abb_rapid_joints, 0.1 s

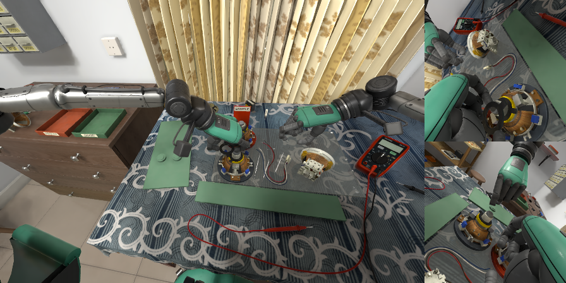R joints 89 38 -84 71 139 -73 -86, 543 -75 106, -9 33 -94, -26 90 34, 22, tips 17 21 106, 17 73 108, 6 44 74, -10 40 66, -22 39 59. L joints 112 60 -107 123 86 -43 -17, 465 100 106, 20 9 -98, -24 97 4, 25, tips 16 -19 107, 16 -74 107, 6 -45 64, -10 -42 58, -22 -41 53. Torso joints 180. Base. Head 18 36. Camera 172 27 473, 63 25 -73, 30 -95 -6
T_ROB_R: MoveAbsJ [88.9,38.3,-84.2,70.5,138.5,-73.3,-85.8], vmax, fine, tool0;
T_ROB_R: g_MoveTo 21.7;
T_ROB_R: Set_thumb [16.8,21.4,106.2];
T_ROB_R: Set_index [16.7,72.6,107.6];
T_ROB_R: Set_middle [6.3,43.6,74.0];
T_ROB_R: Set_ring [-10.0,40.0,65.7];
T_ROB_R: Set_little [-21.5,38.8,59.2];
T_ROB_L: MoveAbsJ [111.6,60.1,-107.4,123.1,86.3,-43.0,-16.6], vmax, fine, tool0;
T_ROB_L: g_MoveTo 25.0;
T_ROB_L: Set_thumb [15.9,-19.4,106.7];
T_ROB_L: Set_index [16.4,-74.1,107.2];
T_ROB_L: Set_middle [6.0,-44.7,64.5];
T_ROB_L: Set_ring [-10.3,-41.5,58.1];
T_ROB_L: Set_little [-21.7,-41.5,52.6];
Set_torso [180.3];
Set_base [0.0,0.0,0.0];
Set_head [18.0,35.9];

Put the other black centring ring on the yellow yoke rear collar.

T_ROB_R: MoveAbsJ [88.9,38.2,-84.2,70.4,138.5,-73.3,-85.8], vmax, fine, tool0;
T_ROB_R: g_MoveTo 22.1;
T_ROB_R: Set_thumb [16.8,21.2,106.3];
T_ROB_R: Set_index [16.2,73.1,107.6];
T_ROB_R: Set_middle [6.3,43.2,73.9];
T_ROB_R: Set_little [-21.1,38.9,58.6];
T_ROB_L: MoveAbsJ [113.2,56.5,-109.7,124.4,72.9,-43.7,4.7], vmax, fine, tool0;
T_ROB_L: g_MoveTo 9.4;
T_ROB_L: Set_thumb [16.1,-22.3,105.8];
T_ROB_L: Set_index [16.6,-70.7,106.4];
T_ROB_L: Set_middle [6.0,-44.8,64.4];
T_ROB_L: Set_ring [-10.0,-41.4,58.3];
T_ROB_L: Set_little [-21.1,-41.0,52.8];
Set_base [0.1,0.0,0.0];
